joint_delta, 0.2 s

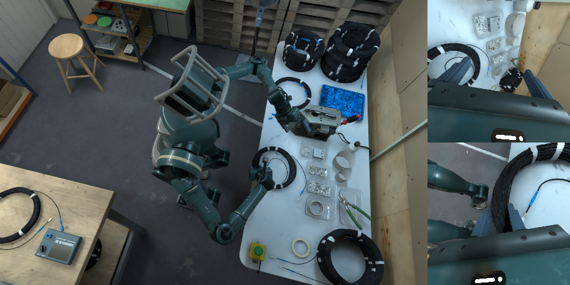R joints 59 38 -80 103 -84 61 -55, 371 -16 771, -23 60 -77, 94 34 -1, 36. L joints 69 49 -59 122 53 -78 137, 515 141 974, 67 -25 -70, 66 -24 71, 110. Torso joints 311. Base. Camera 276 -542 2053, -11 43 -90, 97 24 0

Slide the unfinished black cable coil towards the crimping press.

R510445490480485507503465 L500500500501500500500500 B500500500
